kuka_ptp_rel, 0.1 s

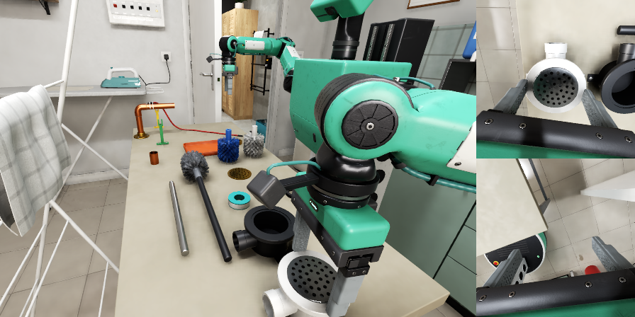R joints 26 112 -13 127 -65 89 -151, 355 -455 972, 0 0 -100, 0 -100 0, 110. L joints 93 101 -83 122 -85 98 -157, 365 531 882, 1 0 -100, 3 -100 0, 86. Torso joints 473. Camera 511 723 1139, -17 -89 -41, -99 17 3

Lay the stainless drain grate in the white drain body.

R: PTP_REL {A1 0.04, A2 0.00, A3 -0.05, A4 0.00, A5 0.00, A6 -0.01, A7 -0.02}
L: PTP_REL {A1 0.15, A2 -0.06, A3 0.39, A4 -0.03, A5 0.25, A6 0.46, A7 0.06}
